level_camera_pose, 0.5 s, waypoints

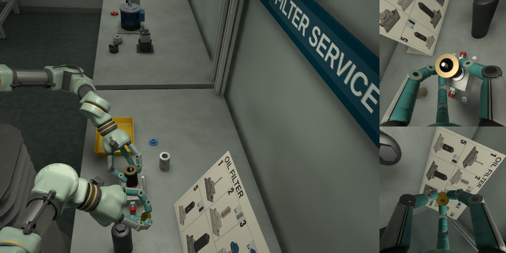R -48 692 394, 72 67 14, 68 -73 0, 20, tips 0 -18 145, 16 9 145, -15 9 145. L -106 803 622, 56 67 -48, -65 0 -76, 28, tips 0 44 147, 10 -6 146, -9 -6 146. Base. Camera 931, 7 68 73, 100 -10 0
R488673349572567514568427500020t500500500i500500500m500500500 L473701406556567452435500424028t500500500i500500500m500500500 B500500500

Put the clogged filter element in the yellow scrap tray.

R488673349572567514568427500006t499513493i484491491m518490490 L474679405556567452435500424014t500492498i498504498m501506498
